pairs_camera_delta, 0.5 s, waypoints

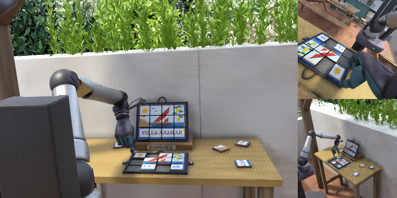R -65 212 1232, 30 93 19, -5 22 -97, 43, tips 15 7 124, 15 86 126, 6 43 74, -10 40 65, -21 39 59. Base. Camera 500, -6 -98 -20

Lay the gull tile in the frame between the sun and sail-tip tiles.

position x=-41 y=-2 z=-19 rotation rx=+4.1 ry=-37.5 rz=-4.9 thumb thumb_x=+0 thumb_y=+0 thumb_z=+0 index index_x=+0 index_y=+1 index_z=+0 middle middle_x=+0 middle_y=+0 middle_z=+0 ring ring_x=+0 ring_y=+0 ring_z=+0 little little_x=+0 little_y=+0 little_z=+0 | base forward=-1 left=-1 turn_left=+0.0
